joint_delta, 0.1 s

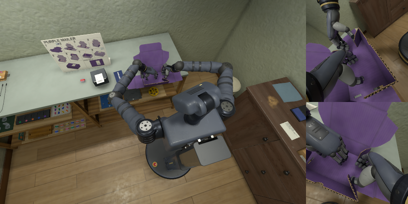R joints 86 36 -95 104 61 -60 88, 555 -50 840, -14 35 -93, 98 -6 -17, 39, tips 14 21 124, 21 75 125, 4 75 125, -12 75 122, -28 78 109. L joints 72 28 -73 75 101 -69 -53, 574 59 817, 0 0 -100, 3 100 0, 56, tips 15 -14 124, 21 -87 125, 4 -83 125, -13 -86 122, -27 -88 109. Torso joints 586. Base. Camera -113 254 1810, 42 -14 -90, -27 -96 2

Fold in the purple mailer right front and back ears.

R499490493520483491534501t502499500i501500500m500500500r500500500l500500500 L489496492487493503490505t500504500i500501500m500499500r500500500l500501500 T502 B500500500
